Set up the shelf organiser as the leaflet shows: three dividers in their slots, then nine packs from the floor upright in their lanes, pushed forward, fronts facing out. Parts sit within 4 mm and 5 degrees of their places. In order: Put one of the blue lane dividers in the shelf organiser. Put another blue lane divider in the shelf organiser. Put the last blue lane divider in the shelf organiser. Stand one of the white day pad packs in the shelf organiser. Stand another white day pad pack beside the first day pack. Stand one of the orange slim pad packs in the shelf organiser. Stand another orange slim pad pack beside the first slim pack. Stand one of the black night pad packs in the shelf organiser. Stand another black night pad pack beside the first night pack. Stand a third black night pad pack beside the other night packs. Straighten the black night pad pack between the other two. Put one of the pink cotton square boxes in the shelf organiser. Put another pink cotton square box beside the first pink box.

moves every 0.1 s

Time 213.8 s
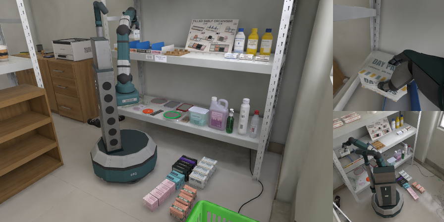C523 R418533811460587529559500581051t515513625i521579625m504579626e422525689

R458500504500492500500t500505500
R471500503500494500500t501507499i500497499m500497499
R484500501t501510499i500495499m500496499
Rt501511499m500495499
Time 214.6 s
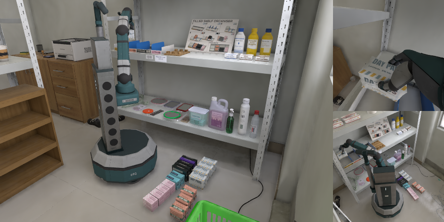C523 R407533812457586527553500585049t515514624i521578625m504579626e420525691

R500499499
hold
Rt500504500i500499500
hold
R500502500
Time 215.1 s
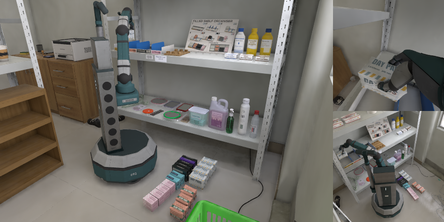C523 R407533812457586527553500585051t515512625i521579625m504579626e420525690

R500506499499500500500t501506499i500498500
R499510497t501510499i500496500m500496499
R499514494t501511499i500495500
R498515492t501508499i500496499
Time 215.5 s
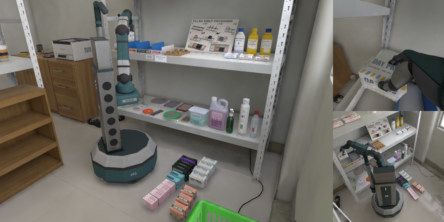C523 R407538811457586526553501585048t515515624i521577626m504579626e420524688

R498515491500500501500t500506500i500498500
R497515489t500504500m500497500
R496515487500500501500t500503500i500499500
R494515486500500501500i500499500m500498500
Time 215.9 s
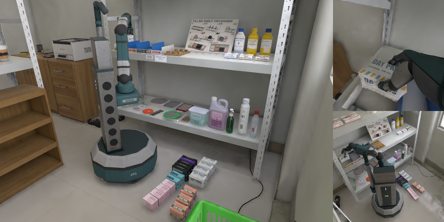C523 R405545806456586526553501585050t515514625i521578626m504579626e420523681

R494514486500500501500t500504500
R494513486501500501500t500504500
R494512487501500501500i500499500
R494511488500500501500t500504499
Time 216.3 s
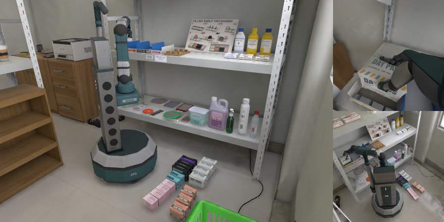C523 R403551800454585527552501585051t515513625i521579626m504579626e420523673

R495510490
R495508492500500501500
R496507496t501507500i500497500m500497499
R497507499
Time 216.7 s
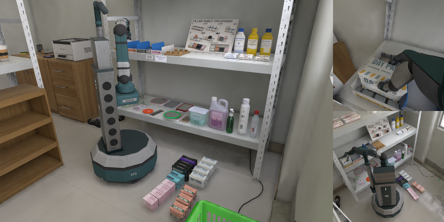C523 R401554798453584527552502585051t515513624i521578626m504579626e421523670

R498506500499499500500
R499503500t500505500i500499500m500498500
R500501500500500500500t500498500i500505500m500504500
Rt500490500i500512500m500511500
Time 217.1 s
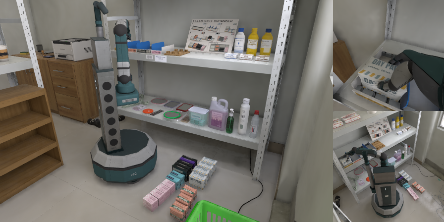C523 R401556798453584527552502586055t515512625i521581626m504581626e421523670

Rt500488500i500514500m500513500
Rt500489499i500511499m501512499
Ri500505499m501506499
Rt500497500m500502500
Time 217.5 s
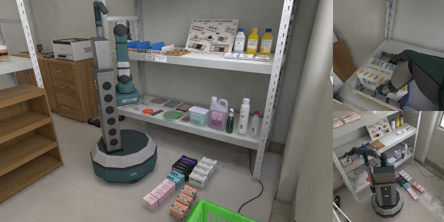C523 R401556798453584527552502585079t515500624i521593625m504594625e421523670

Rt500499500
Rt500501500
Rt500501500
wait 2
R501497499t500495500i500505500m500505500
R502493499
R503486498500501500500
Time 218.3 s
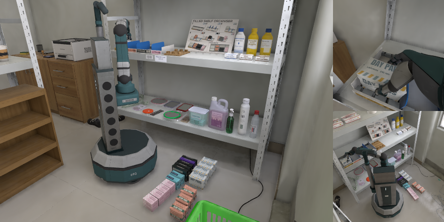C523 R401554797453584527552502585086t515497624i521597625m504597626e421523670

R504479498
R504473498
R502472498
R501476499
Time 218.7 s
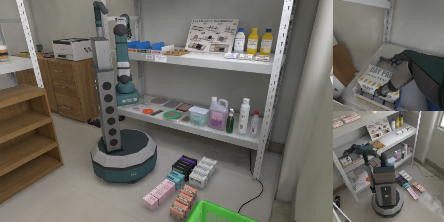C523 R402544797453584527553502585088t515495624i521598625m504599626e421523670

R500483499
R500491500
hold
hold
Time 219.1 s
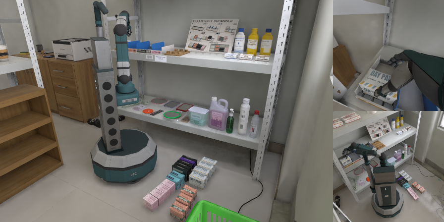C523 R403539797453584527553502585088t515495624i521598625m504599626e421523672

hold
hold
R514500499500503500500t500491498i500510498m500511498
R531500497500507500500t500482493i500523489m500520492
R555500494501513500500t502475488i500527485m500527486
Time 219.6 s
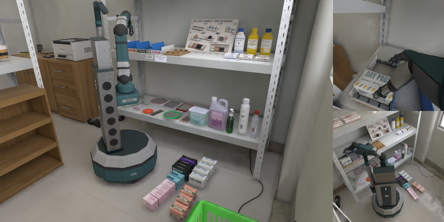C523 R409539796455584529557502582096t515488623i521608623m504608623e421523670

R575500492501517500500t500479488i500519487
R587500488501520499500t499487491m500511492
R593500484501521499500t499495495
R593500478502521498500t500498497
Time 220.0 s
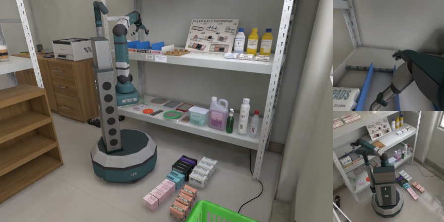C523 R442539792464584542577501564096t515467611i521627610m504627611e420523667

R592501471502521497500
R590501463502521497500t500500499
R587500456502521496500
R584501449502521496500
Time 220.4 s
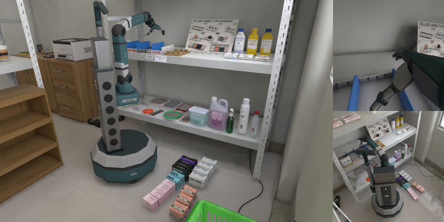C523 R478540780481583553592497538096t515466609i521627610m504627611e418523665

R580501443502521495500
R575501437501521495500
R570500431501521495500
R564500426500521495500
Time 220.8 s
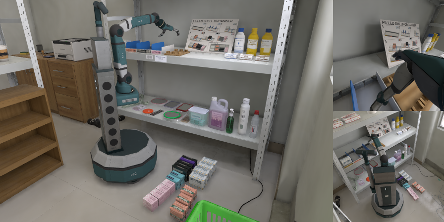C523 R509540756502582558599491509096t515467609i521627610m504627611e414523664

R558500421499521496500
R552500416498521497500
R546501414497521498500
R538500410497520498500
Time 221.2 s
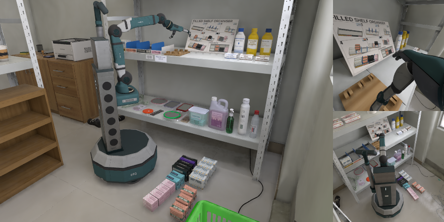C523 R531540723522582553597487480096t515467609i521627610m504627611e412523666

R531500407497520499500
R523500405497521499500
R517503404496520499500
R509511406496520500500
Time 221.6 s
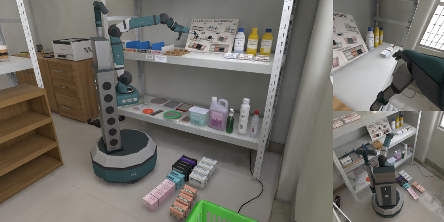C523 R542540686536583542587485454096t515467609i521627610m504627611e411523669

R503524411497518500500
R500545426496515500500
R499565442496511500500
R499580461497507500500
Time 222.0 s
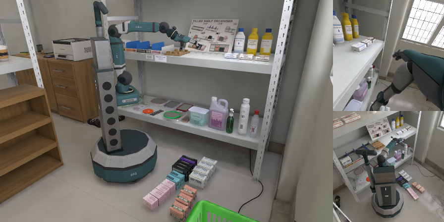C523 R544558657544585530576483437096t515467609i521627610m504627611e410523672

R499588476497503501500
R499593487497501501500
R500593494497499501500
R500592500497498500500
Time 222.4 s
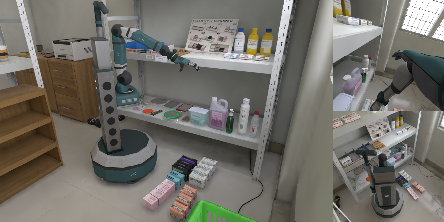C523 R544596651543586526575482436096t515467609i521627610m504627611e419523670

R501592503498498501500
R502593505498497502500
R504591505498497502500
R507591505499497504500
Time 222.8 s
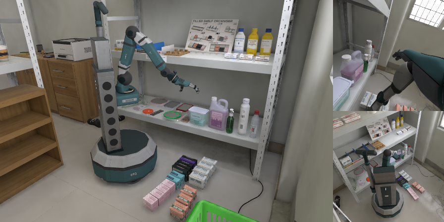C523 R545636652540588525578481440096t515467609i521627610m504627611e447527665

R511590505500497505500
R515590504500497506500
R519589503500497507500
R524588502500498507500
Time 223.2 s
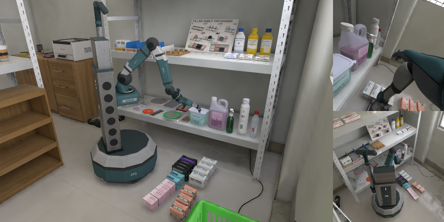C523 R550675654531592526582489443096t515467609i521627610m504627611e481548659

R529587500500498506500
R536585498500498505500
R542582497500498505500
R547578495500499504500
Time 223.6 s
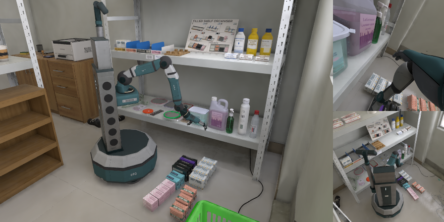C523 R564712655521594527584497446096t515467609i521627610m504627611e501581657

R550574493500499503500
R548566493500499502500
R545558493
R538547493500500500500
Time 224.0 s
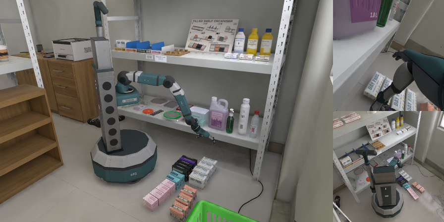C523 R584742653516595528585501447096t515467609i521627610m504627611e505617657

R529536494
R520520496
R510507497
hold
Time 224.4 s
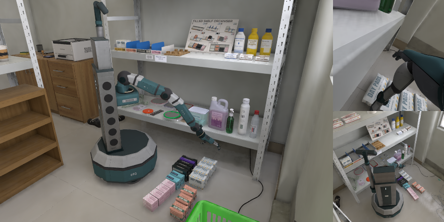C523 R592753652516595528585501447096t515467609i521627610m504627611e500637658

hold
hold
hold
hold
R501499500
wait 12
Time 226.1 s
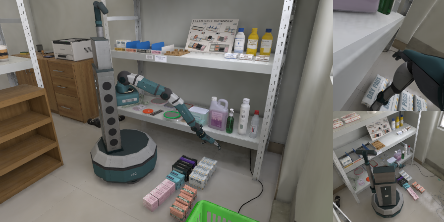C523 R592752651516595528585501447096t515467609i521627610m504627611e500637658

R500502500
R500506500e499507500
R499512500e500512500
R500517500e500517500
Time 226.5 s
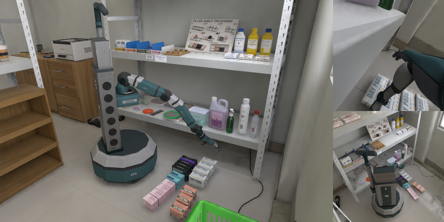C523 R592756652516595528585501447096t515467609i521627610m504627611e500640658

R500522500e499524500
R501524500e498527500
R500523500e499525500
R500522500e499522500
